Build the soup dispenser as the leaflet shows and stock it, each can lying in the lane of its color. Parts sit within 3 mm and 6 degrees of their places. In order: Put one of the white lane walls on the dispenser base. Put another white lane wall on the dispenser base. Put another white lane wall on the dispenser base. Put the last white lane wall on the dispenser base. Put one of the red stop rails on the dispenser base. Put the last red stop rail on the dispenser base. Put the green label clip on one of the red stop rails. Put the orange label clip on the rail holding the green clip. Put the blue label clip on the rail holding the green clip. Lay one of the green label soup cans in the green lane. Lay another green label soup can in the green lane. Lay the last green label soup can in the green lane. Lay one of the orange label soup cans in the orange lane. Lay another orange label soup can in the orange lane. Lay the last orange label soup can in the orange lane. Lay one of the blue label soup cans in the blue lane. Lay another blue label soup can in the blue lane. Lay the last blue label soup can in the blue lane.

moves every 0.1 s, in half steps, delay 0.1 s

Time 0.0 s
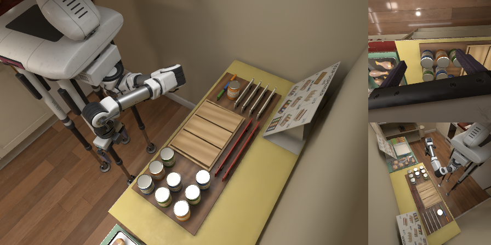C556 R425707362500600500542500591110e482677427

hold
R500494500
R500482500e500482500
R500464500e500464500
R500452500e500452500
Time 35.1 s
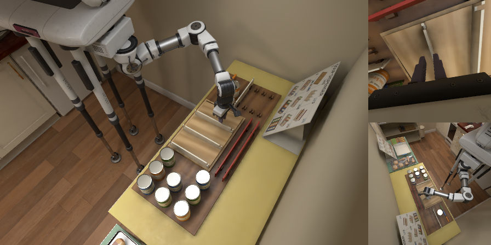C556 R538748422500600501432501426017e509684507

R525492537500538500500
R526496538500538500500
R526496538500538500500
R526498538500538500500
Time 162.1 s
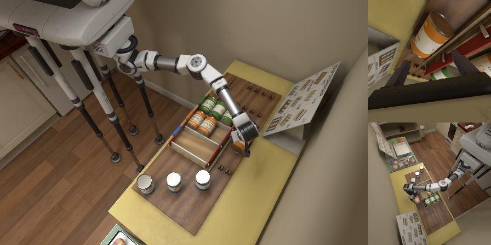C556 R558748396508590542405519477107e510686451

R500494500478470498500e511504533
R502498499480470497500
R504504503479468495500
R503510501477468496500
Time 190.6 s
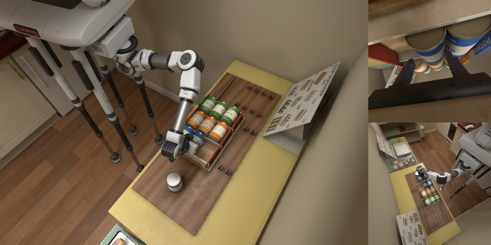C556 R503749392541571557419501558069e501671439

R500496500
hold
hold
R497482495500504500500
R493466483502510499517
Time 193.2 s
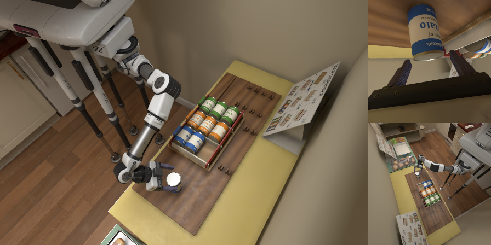C556 R478750344576564513483501598086e477677407

R500556500500500500460
R500534500498500501460
R500516500498500501460
R500504500500500500460
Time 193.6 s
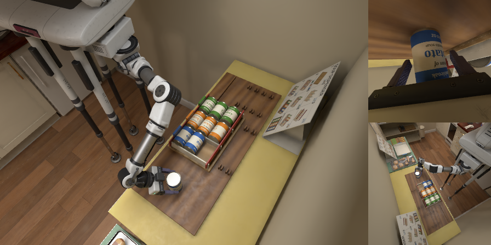C556 R478760344575565513482501598075e477682406

R500502500500500500460
R500502500500500500490
R500502500500500500490
R500502500500500500490
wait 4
R500482500499500503500
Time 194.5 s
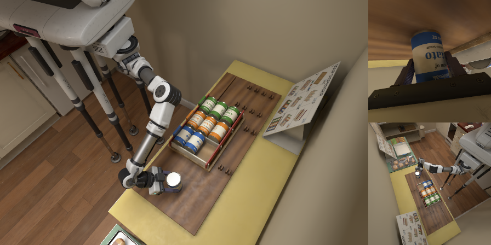C556 R478760344575565513482501598065e477682406

R501464502497498506500
R510446506490492515500
R521442513485488522500
R536446519481486528500
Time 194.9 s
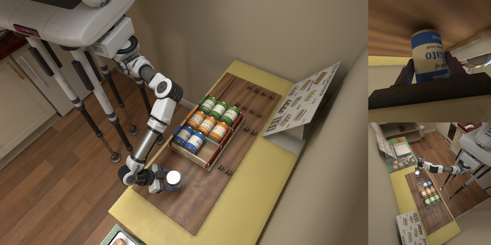C556 R480753345569571512479504598065e482675412

R546456525480486529500
R552464528481486531500
R554468527482486530500
R555472529482486530500
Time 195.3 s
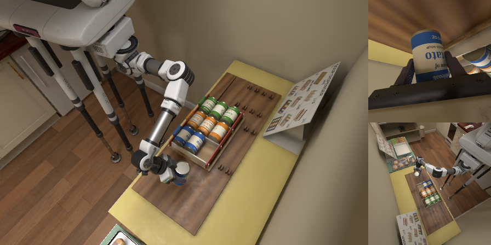C556 R489744350551586507468512594065e495670429

R558476530480486529500
R559480532480486529500
R559482529482486530500
R559484529482486530500
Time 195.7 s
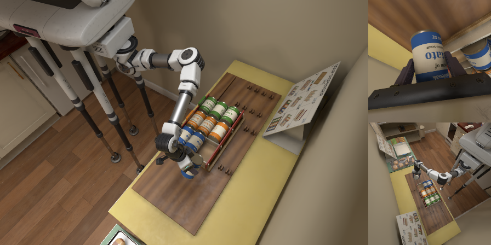C556 R501740356531595498455516588065e505671447

R559486529481486531500
R560488531480486529500
R562488530480486529500
R561490528482486530500
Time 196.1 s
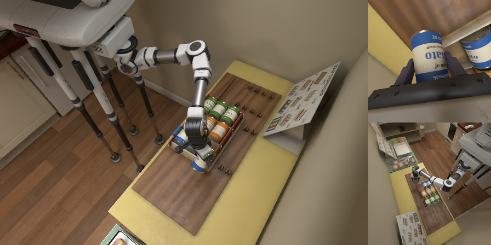C556 R514737362509599487443516581065e511677462

R561494528482486530500
R561496528480486529500
R562498530480486529500
R562500530481486531500
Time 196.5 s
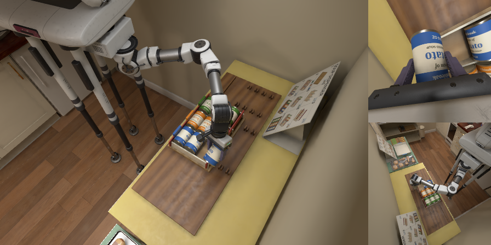C556 R527736368489596473432513572065e514687474

R561506528482486530500
R561514528481486528500
R557520525480486529500
R546534521481486531500
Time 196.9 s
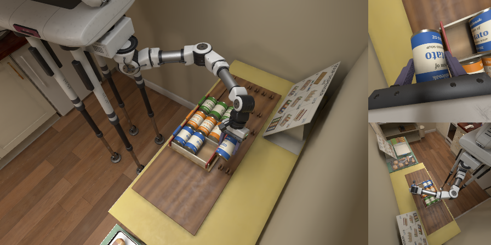C556 R540738374472587459423506564065e515698479

R533550514483488528500
R517570506489492517500
R505580502
R497572499
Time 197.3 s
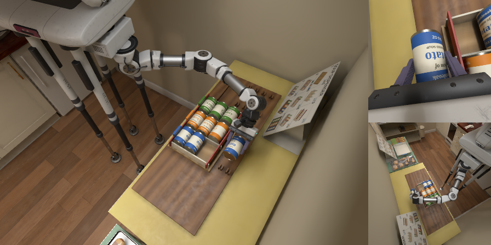C556 R546750376462576448418499558065e514710480

R498554501
R501528502
hold
R498500501
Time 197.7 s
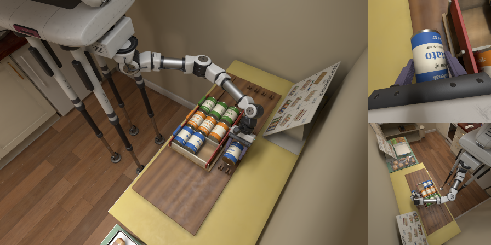C556 R546760376462577448418499558065e514714480

R498498501
R500498500
R500502500
R499510498498500501500
